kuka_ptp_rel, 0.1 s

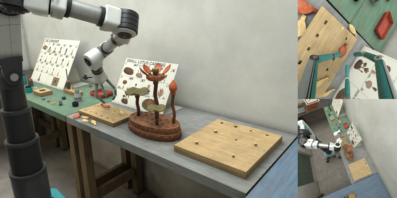R joints 74 25 -108 98 -136 50 -96, 507 55 77, 39 27 -88, 90 11 43, 48, tips 0 -30 200, 26 15 199, -26 15 200. Torso joints 487. Base. Camera -303 -1208 543, 63 71 -31, 74 -68 -4

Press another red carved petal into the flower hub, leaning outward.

PTP_REL {A1 -0.77, A2 -0.55, A3 1.74, A4 -2.05, A5 3.59, A6 1.87, A7 3.41}
GRIP(47.7)
